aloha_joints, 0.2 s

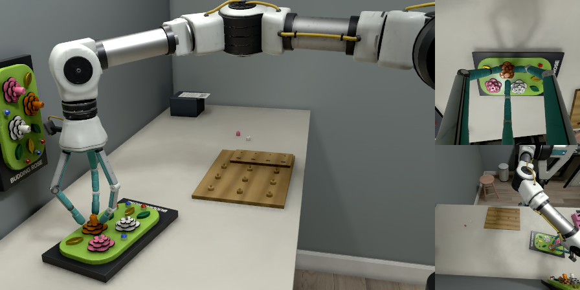R joints 100 12 -103 55 -80 82 -8, 677 11 842, 0 0 -100, -64 -77 0, 32, tips 0 -22 199, 20 11 200, -19 12 199. Torso joints 275. Base. Camera 243 655 1260, 25 -90 -35, -96 -27 -1
[1.737, 0.205, -1.802, 0.958, -1.395, 1.427, -0.148, 0.18, 0.000, -0.022, 0.199, 0.020, 0.011, 0.200, -0.019, 0.012, 0.199, 0.275, 0.000, 0.000, 0.000]

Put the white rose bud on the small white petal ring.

[1.749, 0.207, -1.798, 0.964, -1.390, 1.438, -0.144, 0.19, 0.000, -0.022, 0.199, 0.020, 0.011, 0.199, -0.019, 0.012, 0.199, 0.275, 0.000, 0.000, 0.000]
